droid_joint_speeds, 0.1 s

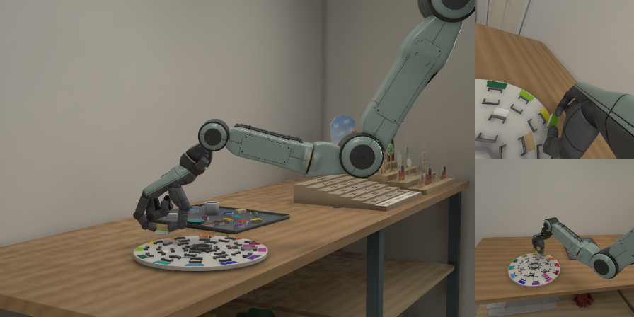R joints -34 23 81 -4 -68 5, 626 371 36, 1 -1 -100, 88 48 0, 13, tips 23 34 129, 23 77 130, 8 54 76, -14 51 68. Torso joints 681. Base. Camera -444 1566 364, 58 -81 -10, -82 -58 0

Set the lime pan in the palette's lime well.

[-0.27, 0.08, -0.15, -0.03, 0.07, 0.09, 1.00, 0.000, 0.000, 0.000, 0.000, 0.000, 0.000, 0.000, 0.000, 0.000, 0.000, 0.000, 0.000, 0.000, 0.000, 0.000, 0.00]
